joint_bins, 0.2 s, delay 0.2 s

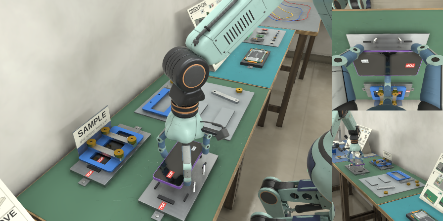R joints -46 23 98 -11 52 -8, 339 356 73, 0 -1 -100, 51 86 -1, 109, tips 0 -67 146, 59 31 146, -47 27 148. Torso joints 146. Base. Camera 137 805 554, 40 -73 -56, -88 -47 -2

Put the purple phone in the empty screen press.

128 128 128 128 128 128 169 128 128 128 128 128 128 128 128 128 128 128 128 128
